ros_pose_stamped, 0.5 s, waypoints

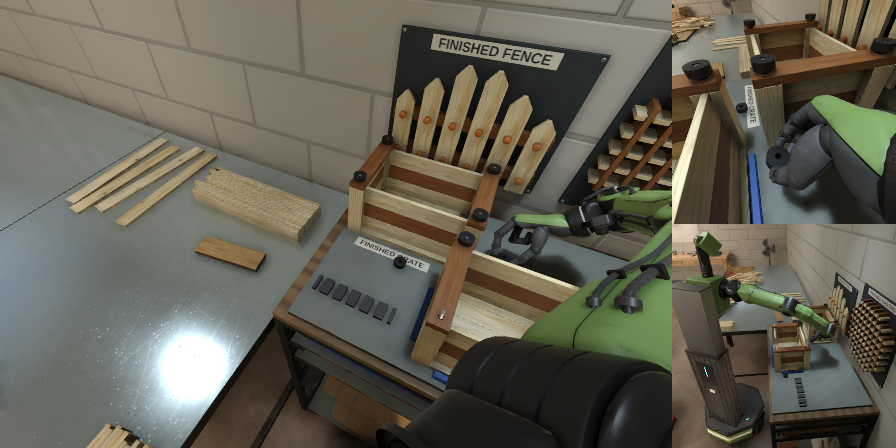R 254 -610 945, -2 57 -82, 100 -5 -6, 23, tips 15 26 124, 24 66 125, 6 62 125, -10 43 56. Base. Head -35 47. Camera 115 -47 1518, 56 -39 -73, -58 -82 0
pose: {position: {x: 0.2543, y: -0.6096, z: 0.9451}, orientation: {x: -0.700, y: -0.650, z: -0.193, w: 0.226}}
gripper: {position: 0.0229}
thumb: {thumb_x: 0.0153, thumb_y: 0.0261, thumb_z: 0.1241}
index: {index_x: 0.0240, index_y: 0.0659, index_z: 0.1253}
middle: {middle_x: 0.0057, middle_y: 0.0623, middle_z: 0.1247}
ring: {ring_x: -0.0100, ring_y: 0.0432, ring_z: 0.0555}
base: {forward: 0.0000, left: 0.0000, turn_left: 0.000}
head: {pan: -0.614, tilt: 0.819}

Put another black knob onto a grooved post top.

pose: {position: {x: 0.2541, y: -0.6100, z: 0.9737}, orientation: {x: -0.681, y: -0.657, z: -0.207, w: 0.248}}
gripper: {position: 0.0082}
thumb: {thumb_x: 0.0161, thumb_y: 0.0345, thumb_z: 0.1221}
index: {index_x: 0.0234, index_y: 0.0617, index_z: 0.1242}
middle: {middle_x: 0.0056, middle_y: 0.0587, middle_z: 0.1232}
ring: {ring_x: -0.0100, ring_y: 0.0427, ring_z: 0.0558}
